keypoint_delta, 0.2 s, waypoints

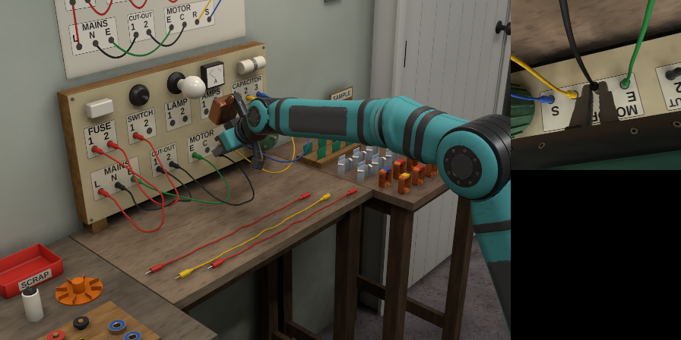R -109 612 1474, -57 60 56, -70 0 -71, 10. Base. Camera 723, -1 41 91, 100 3 0

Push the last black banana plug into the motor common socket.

R500500502491501492505501506 B500500500
